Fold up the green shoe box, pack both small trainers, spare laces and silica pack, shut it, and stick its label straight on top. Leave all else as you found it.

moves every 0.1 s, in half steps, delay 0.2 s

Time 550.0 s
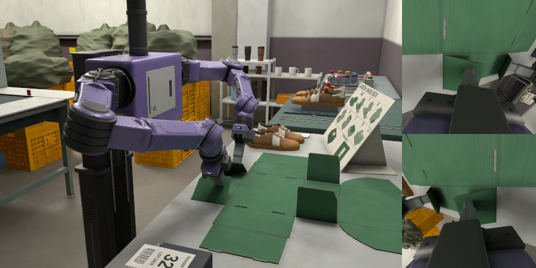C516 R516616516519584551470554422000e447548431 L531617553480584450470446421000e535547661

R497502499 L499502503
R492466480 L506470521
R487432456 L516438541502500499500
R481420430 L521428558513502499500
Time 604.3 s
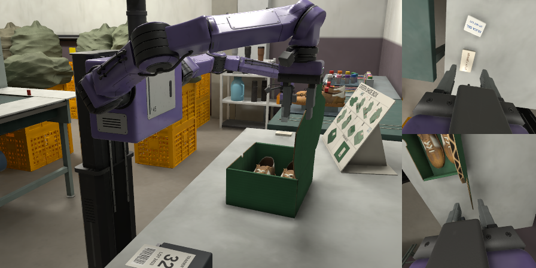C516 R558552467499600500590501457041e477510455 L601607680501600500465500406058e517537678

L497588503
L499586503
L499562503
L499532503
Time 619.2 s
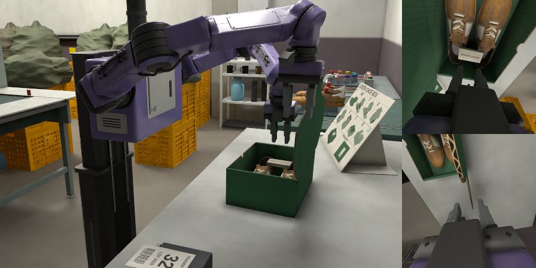C516 R558552467499600500590501457041e477510454 L564588536510598519410501543030e544514605

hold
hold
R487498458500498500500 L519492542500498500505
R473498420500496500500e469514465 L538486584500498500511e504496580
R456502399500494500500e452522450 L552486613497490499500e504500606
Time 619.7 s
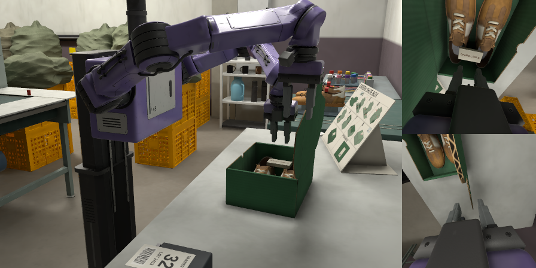C516 R558552467499600500590501457041e477510454 L564587536510598519410501543030e544514605

R440514410500490500500 L553494617496480500505e500506608
R424532440500486500500 L554496619494472500500e491506607
R412552475500486500500 L551494617493468499505e485508603
R409562508500486500500 L544488620493468499500e476508602
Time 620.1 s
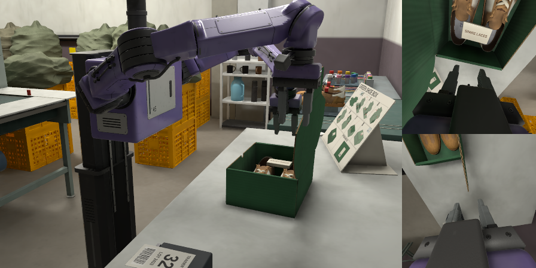C516 R551552451500600500592500460041e469513447 L573586553509598518407502537046e545513622

R419558524500486500500 L537480621493468499506e469510601
R473522519500486500500 L529470622491468499500e462510599
R536480505501486502500 L522464620493466499505e456512595
R581448493501486502500 L520458619493466499500
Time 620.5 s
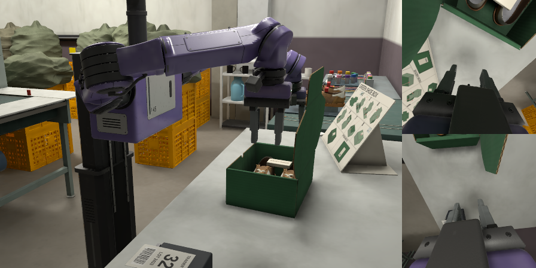C516 R535563449500600500595500469041e453519436 L581583575506599514402504518057e541515642

R596440487501486502500 L518458620494466500505
R598436482500488500500 L515454619492468501500
R590438482499488498500 L511450618494468500500
R560456489 L511450618493466499500
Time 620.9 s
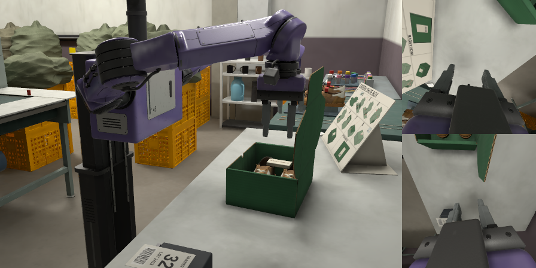C516 R546556449499600501597501478041e463516442 L585576598505599509400505496067e532518659

L511452620493466499500
R508496499 L513452620493466499500e461538543
L511450618494468500500e468536534
L513450618494468500500
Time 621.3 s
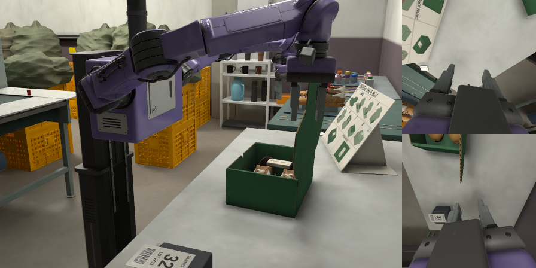C516 R558548446499600501599501483041e476513452 L588567620504600504404505474067e522523672

L513452620494466500500
L513452620493466499500
L511452620493466499500
L511450620493466499500
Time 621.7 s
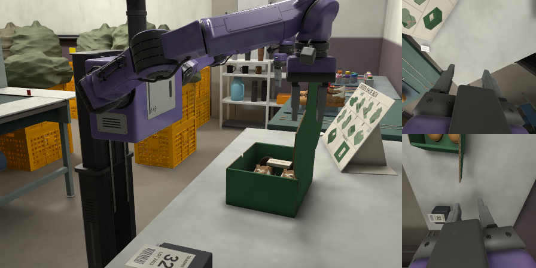C516 R558548446500600500599500483041e477513452 L590558642504600499411503454067e516529677

L511452614494468500500
L509466576497478499500
L503484535
hold
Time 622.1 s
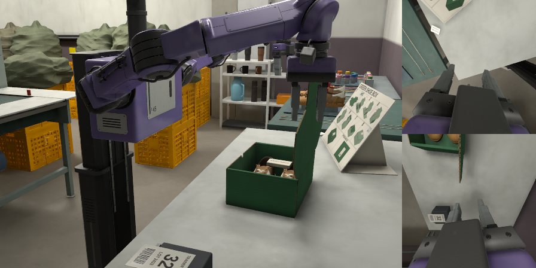C516 R558548446500600500599500483041e477513452 L592550664505600495423500436067e514530679

hold
hold
hold
hold
